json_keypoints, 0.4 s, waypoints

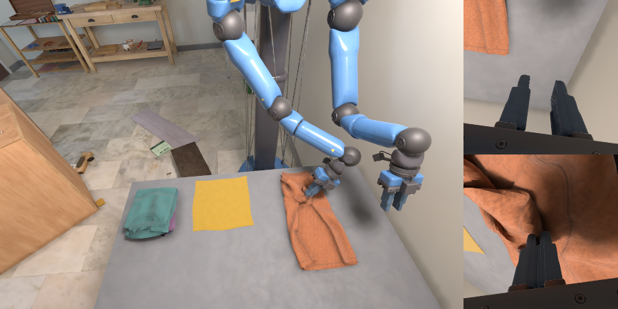R 488 67 839, 13 -54 -83, 14 84 -53, 3. L 655 243 1001, 34 0 -94, 1 100 0, 28. Base. Camera 966 -244 1643, -68 0 -73, 7 100 -6
{"right": {"points": [472.5, 132.0, 938.5, 486.5, 57.3, 844.9, 489.6, 76.4, 832.9]}, "left": {"points": [613.9, 243.2, 1113.3, 655.2, 266.9, 1000.6, 655.0, 219.2, 1000.5]}, "base": [0.0, 0.0, 0.000]}

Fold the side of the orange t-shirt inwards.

{"right": {"points": [471.9, 142.9, 936.6, 489.3, 72.2, 840.7, 492.0, 89.9, 830.4]}, "left": {"points": [613.9, 243.3, 1113.3, 655.2, 266.9, 1000.6, 654.9, 219.3, 1000.6]}, "base": [0.3, 0.0, 0.000]}
